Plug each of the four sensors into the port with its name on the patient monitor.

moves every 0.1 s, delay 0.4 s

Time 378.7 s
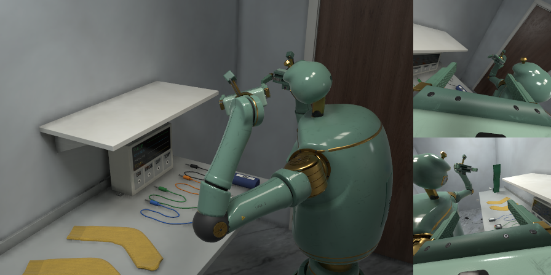C523 R564612642445507417416492554110e610678696 L526592554504507600596471498110e502652474

hold
B502503500
B508509500
R499500499 L499500499 B514517500
B519523500
B520525500
B518521500
B512514500
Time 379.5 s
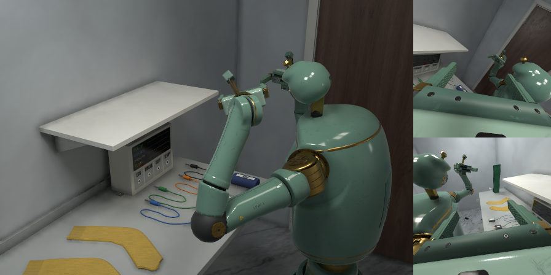C523 R563612641445507417416492554110e609678695 L525592553504507600596472498110e500652473

hold
R503499501
L503499500
hold
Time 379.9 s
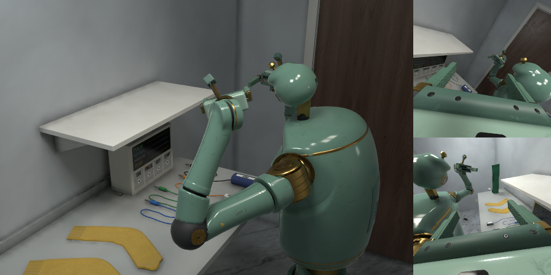C523 R550612634445507417416492554110e598678689 L512592546504507600596471498110e490652467

hold
hold
hold
hold
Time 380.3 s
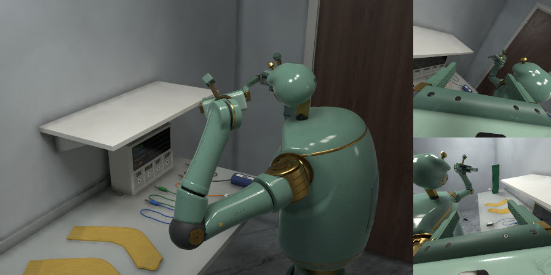C523 R550612634445507417416492554110e596678689 L512592546504507600596471498110e488652466

hold
R501498500 L501498499e502498497
R502492499e510491501 L502492499e510490486
R503484499e518480500 L503484499500500501500e519480477
R503477498501500501500e520473500 L504477498e522472476
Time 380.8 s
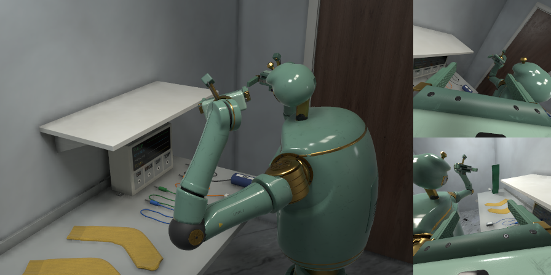C523 R550612634445507417416492554110e596678689 L512592546504507600596471498110e488652466

R502474499e517470500 L502474499e521470479
R499476500500500500500e516471500 L499476500e520471481
R498481501e515476498 L497481501e519475483
R498489501e512485497 L497490501500500499500e516483485
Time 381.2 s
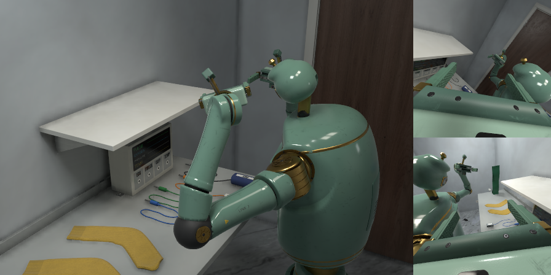C523 R550607634445507417416492554110e600673689 L513587546504507600596472498110e492647461

R499497501e507494499 Le511492490
hold
hold
hold
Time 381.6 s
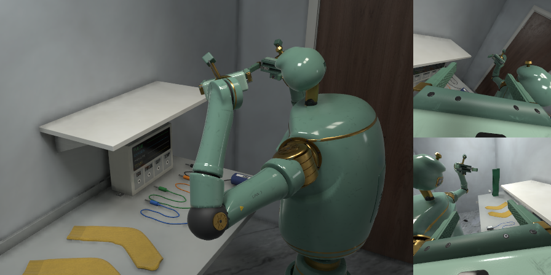C523 R550598634446507416416491554110e607661689 L513578546504507600596472498110e500635453

hold
R500503500498495498493
R498507501495490497482
R498508501489484497500
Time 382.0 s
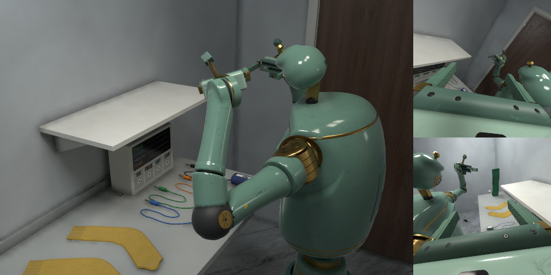C523 R549598634446507416416491554110e608660688 L512578546505507600596471498110e503633450

R500507501483480498489
R500504502477478500500
R499502504472479500489
R498500506469480500500
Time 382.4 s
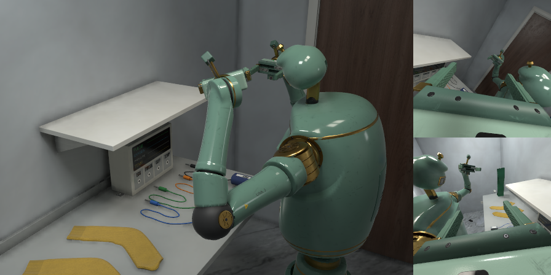C523 R549600634454504411411496546092e607661688 L512578546504507600596471498110e503633450

R496500508467482500489
R493501511466485498500
R489503513466488495488
R484507514466490492500
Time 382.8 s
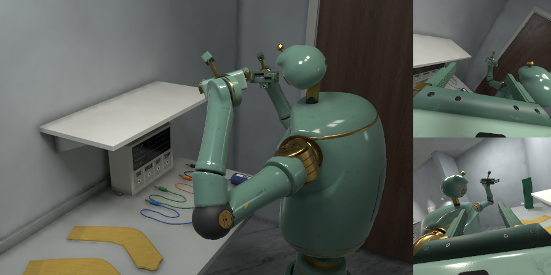C523 R549601636483472406402509515070e598675679 L512578546504507600596471498110e503633450

R480510515466492489493
R476515515467495484500
R472519515469498480500
R469525514473501476500
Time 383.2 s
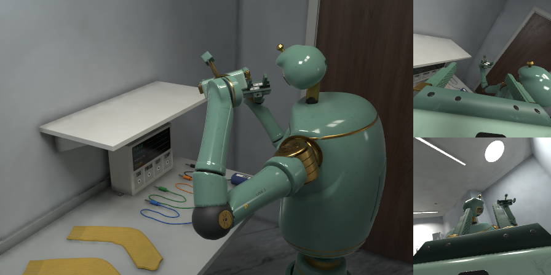C523 R545602641498430429402514488047e590692659 L512578546504507600596471498110e503633450

R467530512477504473500
R468533509482506471500
R470535507486508471500
R473537505491510471500
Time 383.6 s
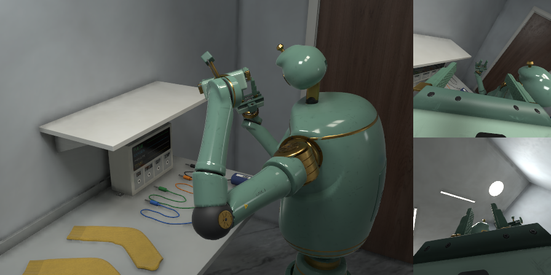C523 R534608647481407467408529472040e594702638 L512578546504507600596471498110e503633450

R475539503495511471500
R478539502499513472500
R481539502502514473500
R483540502506515474500
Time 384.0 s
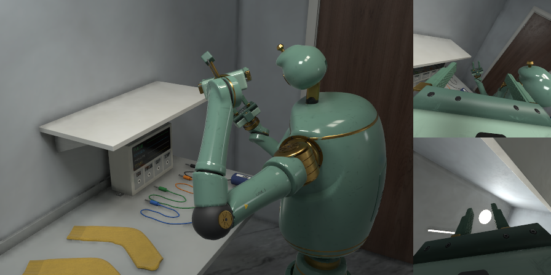C523 R521622651443418494423556469040e608704629 L512578546505507600596471498110e503633450

R484540501510515475500
R486540502513515475500
R486540503516515475500
R486541503520515474500
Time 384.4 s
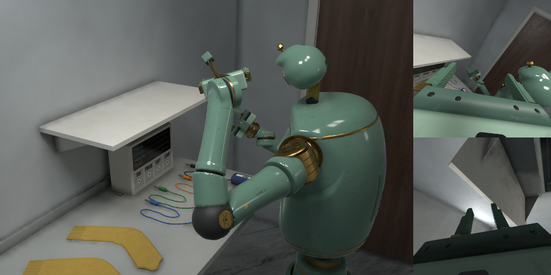C523 R511639652416446508446582481040e621701635 L512578546505507600596471498110e503633450

R486541504522514473500
R485541504524511473500
R484541503524509473500
R483540502524507472500
